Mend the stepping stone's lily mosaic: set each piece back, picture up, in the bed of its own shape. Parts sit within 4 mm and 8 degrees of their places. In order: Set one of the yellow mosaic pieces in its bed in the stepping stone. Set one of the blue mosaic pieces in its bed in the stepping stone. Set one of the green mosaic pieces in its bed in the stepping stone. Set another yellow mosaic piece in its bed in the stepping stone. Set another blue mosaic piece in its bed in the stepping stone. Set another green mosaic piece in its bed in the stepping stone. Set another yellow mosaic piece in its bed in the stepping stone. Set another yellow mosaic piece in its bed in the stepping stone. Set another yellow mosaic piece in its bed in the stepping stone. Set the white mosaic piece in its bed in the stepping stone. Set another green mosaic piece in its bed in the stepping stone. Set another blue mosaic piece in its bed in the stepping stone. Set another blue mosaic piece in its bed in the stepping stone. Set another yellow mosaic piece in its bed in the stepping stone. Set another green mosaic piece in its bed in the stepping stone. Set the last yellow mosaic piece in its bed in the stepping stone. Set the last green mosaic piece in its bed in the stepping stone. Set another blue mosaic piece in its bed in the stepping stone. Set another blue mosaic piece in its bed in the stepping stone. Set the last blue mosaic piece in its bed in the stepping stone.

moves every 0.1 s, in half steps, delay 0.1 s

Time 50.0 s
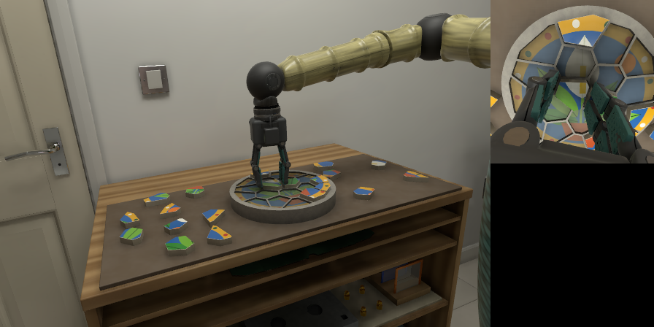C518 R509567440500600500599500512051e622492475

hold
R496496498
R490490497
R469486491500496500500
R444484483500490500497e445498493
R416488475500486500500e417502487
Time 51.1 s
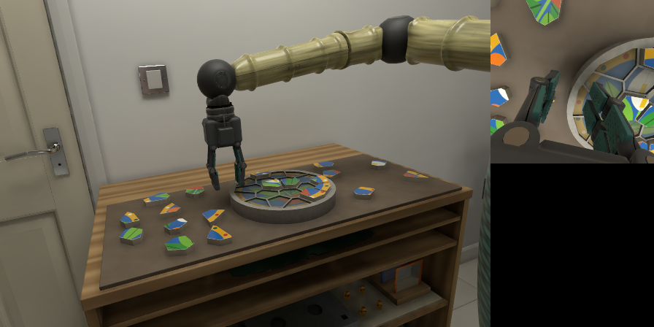C518 R479564432501600499596499528048e592493469

R385502467500480502500
R383504468500482502500
R385510467502482502500
R385518467502480502500
R393522469500482502500
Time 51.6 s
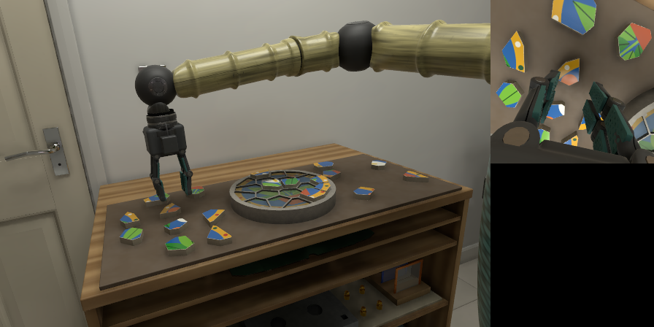C518 R448565424501600500589499545048e563495454

R401524472500484502500
R428520480502488504500
R457514488502492504500
R480506496
hold
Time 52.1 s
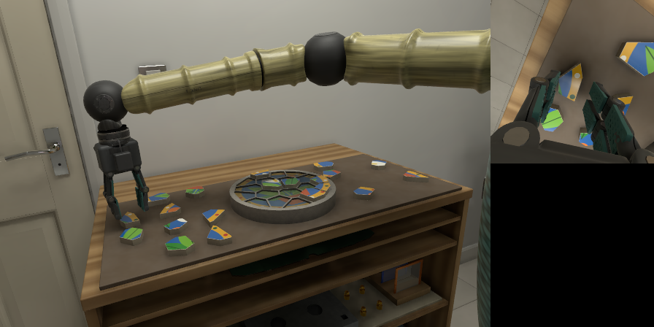C518 R426570417501600500583500556048e543501439

hold
hold
R500508500500498500500
R500518498
R500524498
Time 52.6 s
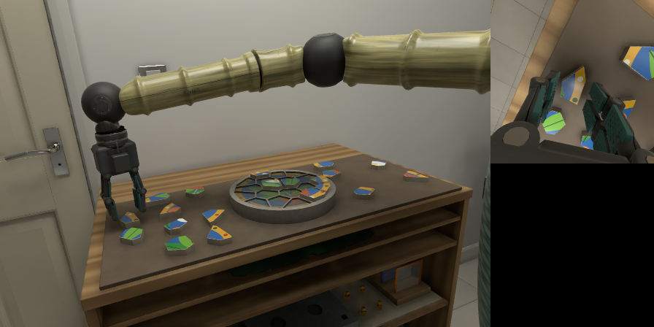C518 R425571417500600500582500557048e542502439

R500520500
R500512500
R500504500500500500483
hold
R502500500
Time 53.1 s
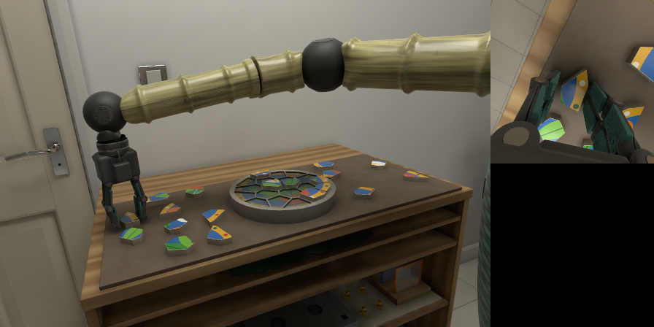C518 R425575417500600500582500557037e542504438

R502500500500500500492
hold
R502490500500502500500
R508480499500510500500
R526470500500530500500
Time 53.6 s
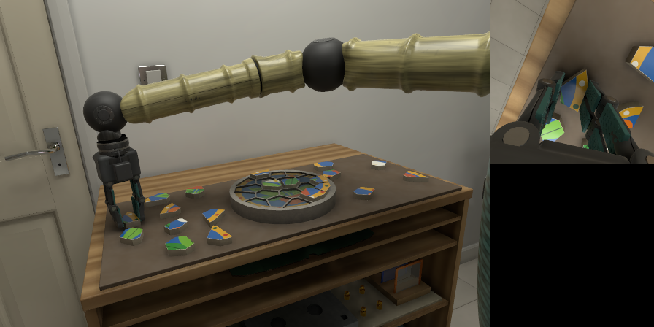C518 R425575417500600500582500557035e542503439

R546464500500550500500e539478535
R562458501500568500500
R572460502498580500500
R578466502498588498500
R580472501498590498500
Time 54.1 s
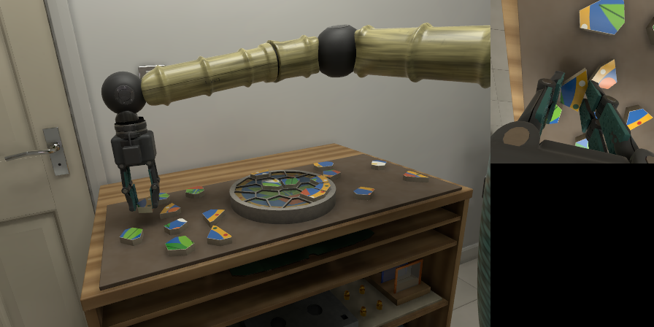C518 R438565417499600500599501510035e554496448

R578484502500590498500
R578494502500590498500
R578500502498588498500
R578500502498590500500
R580500501500590498500e563482529
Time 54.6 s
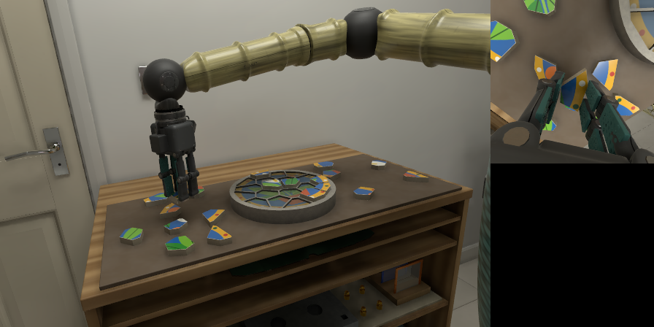C518 R459562418500600500574500433035e571487458

R580498501500590498500
R578498502500590498500
R578498502500588500500
R578500500500588500500
R578500502498588498500
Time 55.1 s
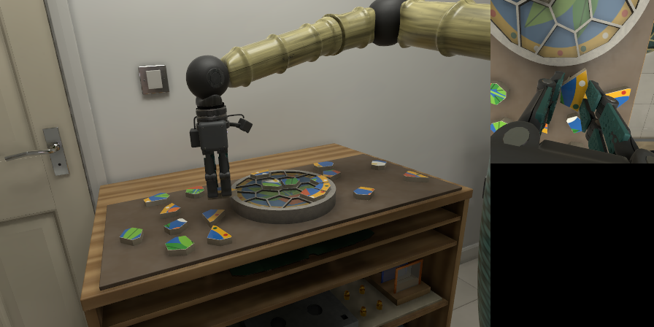C518 R483562418499600501491501400035e592478466

R572506502498584498500e559484515
R562508501500572498500e549490512
R544508500500550498500
R524504500500530500500
R510502499500514500500
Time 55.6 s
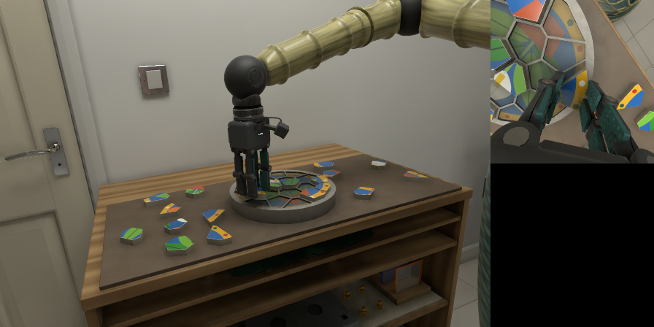C518 R498563418500600500436500423035e603476468

hold
R500500500
hold
R500502500
R500508500
R500514498500502500500
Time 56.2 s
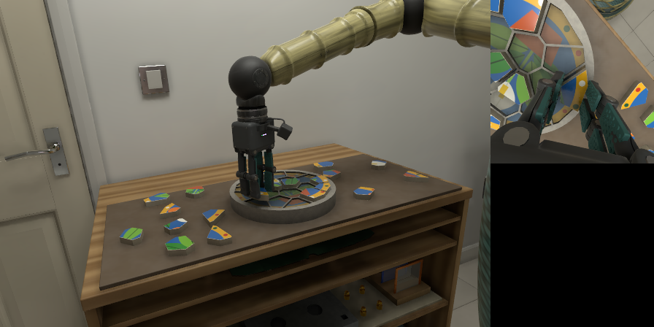C518 R500564418500600500432500427035e604475468

R500516498
R500516500
R500510500
R498506500500500500510
R498504500500500500506
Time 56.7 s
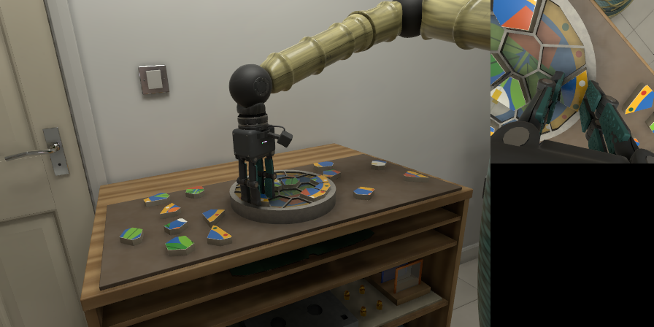C518 R500568418500600500431500428035e603477469

hold
hold
R500496498
R500488498
R496480494
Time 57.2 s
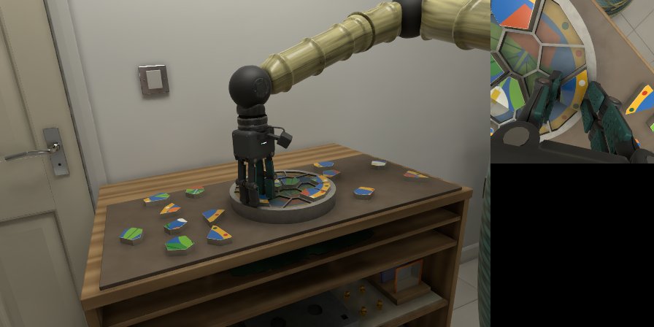C518 R499568418500600500431500428041e603477469

R484478479500504500500
R466484459500508500511
R444492432500512500500e424494474
R431502415502514500500e401500464
R429518414502514500500
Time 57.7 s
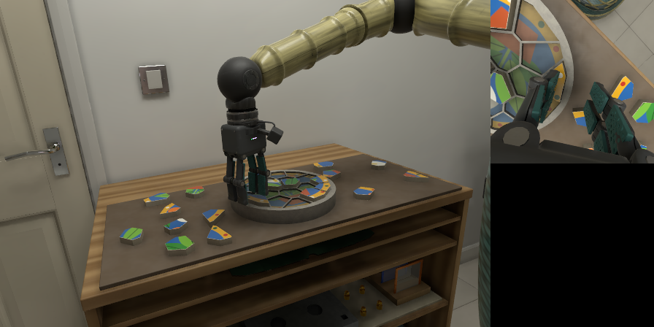C518 R490564407500600500426500432052e588474463

R437530423500514500500
R455530444498510500500
R473524468498506502500
R491512487
hold
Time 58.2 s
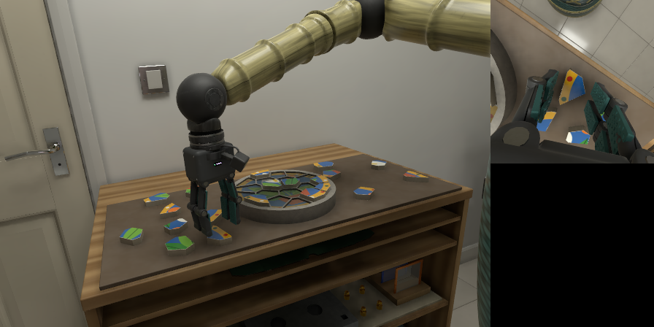C518 R478570392500600500420500440052e572477456

R500498500500500500500
hold
R500502500
R500510498
R500518498
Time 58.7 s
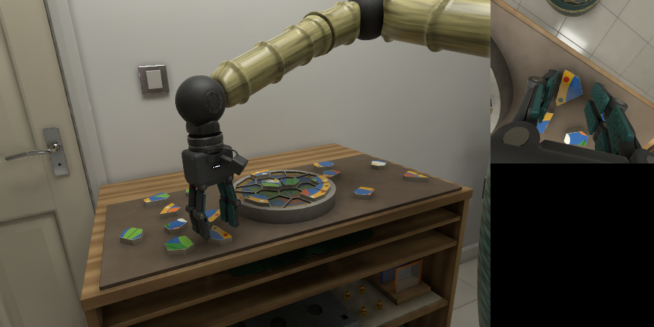C518 R478570392500600500420500440052e572477456

R500520498
R500518498
R500512498
R500506500500500500482
hold
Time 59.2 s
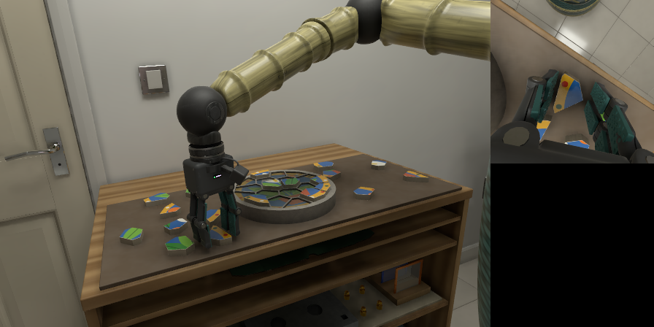C518 R478575391500600500420500440052e571479456

hold
hold
R500498500
R500484502500496500491
R503466510500488500500
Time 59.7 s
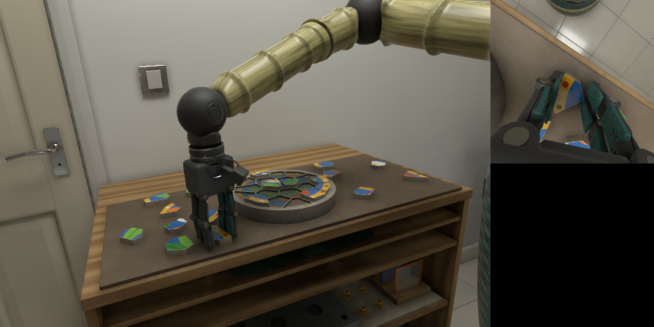C518 R478575392500600500420500439039e571479456

R509450531500470500500
R516442553500450500500
R522452572500432500500e561504531
R525472584500420500500e565524537
R525490588500416500500e565542539
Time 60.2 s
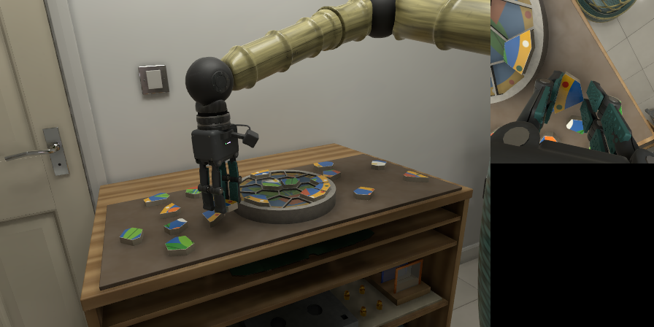C518 R482562404500600500454500411039e582476461

R526496590500416500500e563538533
R525500588500414500500e558532527
R525500586502416500500e554522522
R525500584502418500500
R525500584500418500500
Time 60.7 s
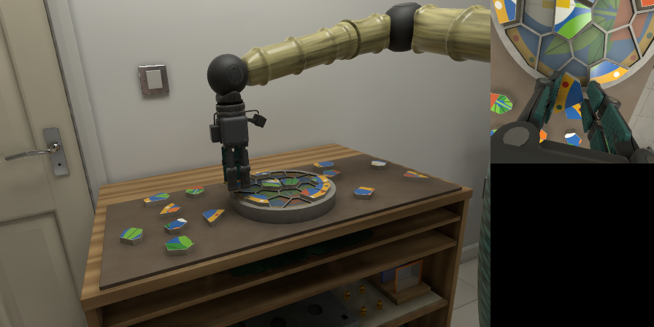C518 R489562429500600500530500405039e599485469

R525500582500418500500
R523504580500422500500
R517506565502436500500
R511510541502456500500e519518506
R506508522502478500500
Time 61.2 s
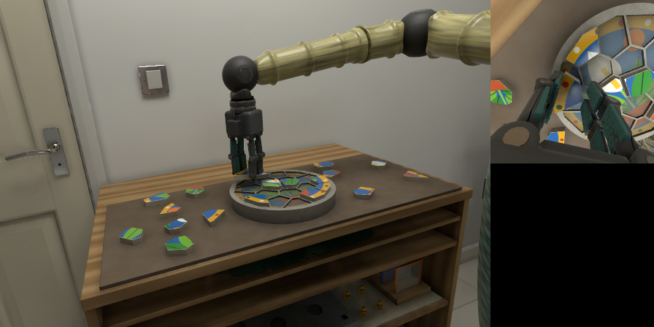C518 R495563449500600500583500444039e611489473

hold
R500500500500498500500
hold
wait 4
R498498498
hold
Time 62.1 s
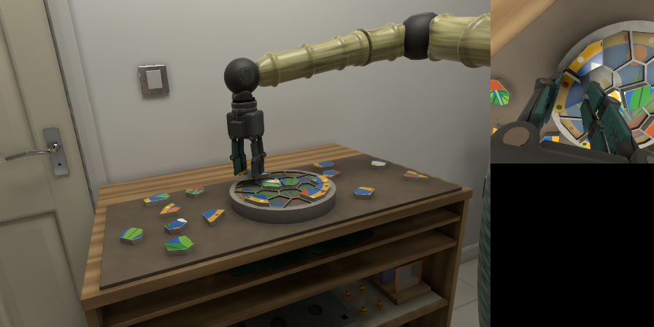C518 R495564451500600500586500450039e612491474

hold
hold
R500508498
R500516498
R500518500
R500516500
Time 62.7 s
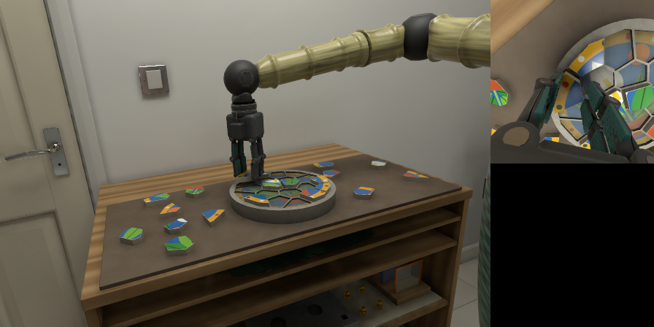C518 R495565450500600500586500450039e612492474

R500510500
R500506498500500500510
R500502498500500500507
hold
hold
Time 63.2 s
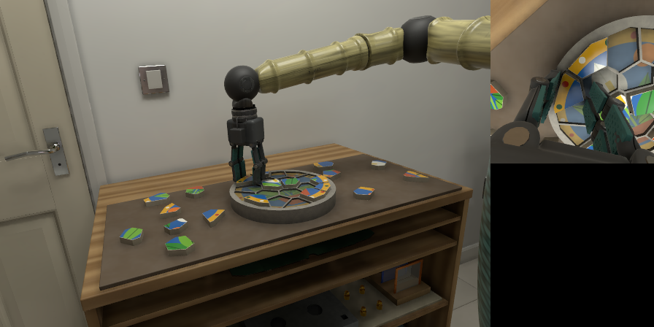C518 R495568450500600500586500450047e612493474

R498498500
R498488500
R494478497
R479478490500494500500
R460484479500490500504
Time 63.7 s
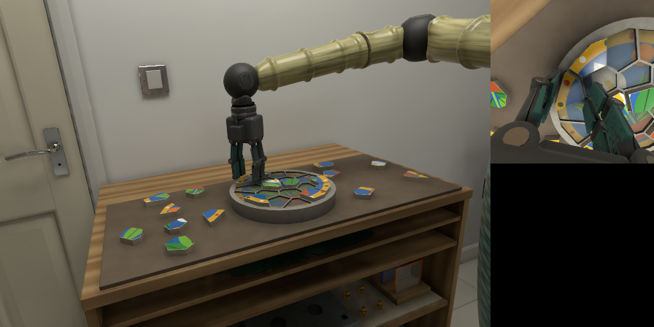C518 R495566450500600500586500450046e611492473

R435492467500484500500
R416496457500478500500e410508477
R404500452502476500500
R402502452502476500500
R402500452500476502500
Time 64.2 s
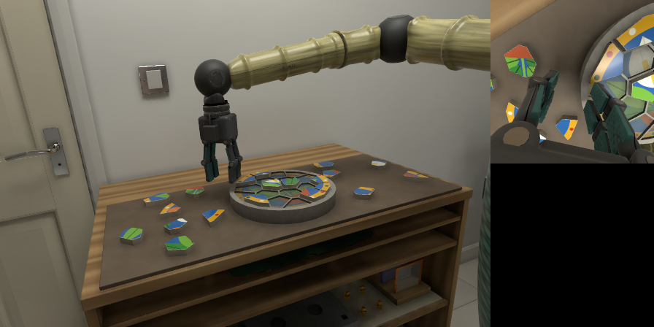C518 R474564440500600500594500467050e586492466

R404504452500476502500
R410516455500476502500
R420528460500480502500
R444530473500486502500
R471524484502492502500
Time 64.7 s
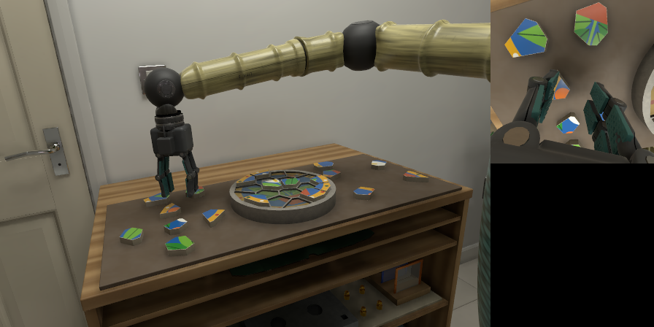C518 R451567429500600499599500485050e567495457

R490512495
hold
R500500500500500500500
hold
hold
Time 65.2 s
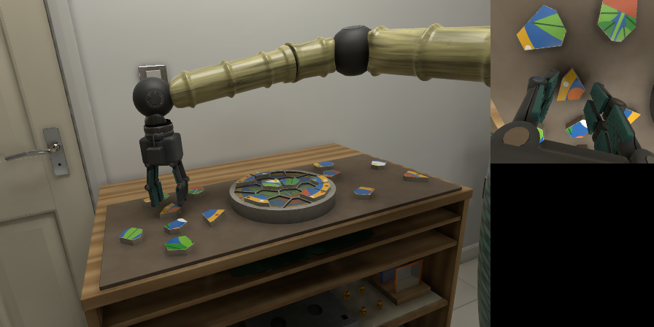C518 R447570427500600500599500489050e563497455

R500508500500498500500
R500518500500496500500
R500522500
R500518500
R502512498
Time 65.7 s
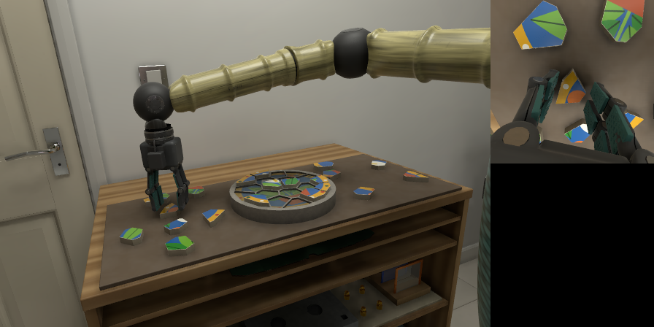C518 R447573427500600500600500491050e563499455

R502506498500498500483
hold
hold
hold
R500498500500502500491
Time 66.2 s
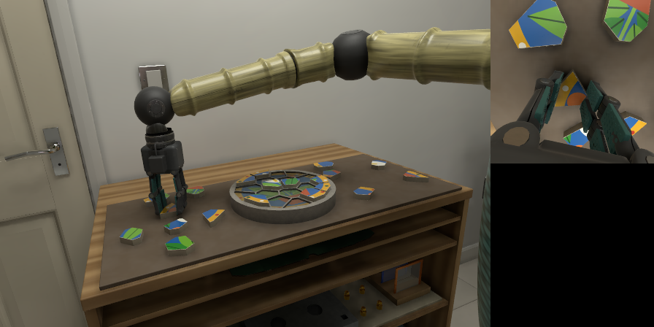C518 R447575427500600500600500492038e563500455

R504490502500504500500
R512480505500508500500e515494509
R535470515500522500500e536486521
R560464525498538500500e559478533
R585458533498554500500e586466543
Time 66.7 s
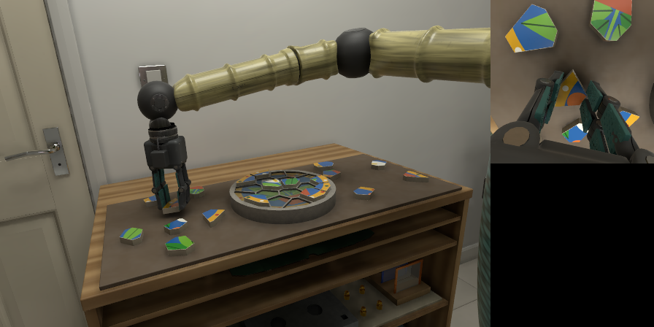C518 R451571429500600501599500483038e567498457

R602460540500566500500e596466544
R606466541500570498500
R608474543498570498500
R608484545498570498500
R610496545500570498500
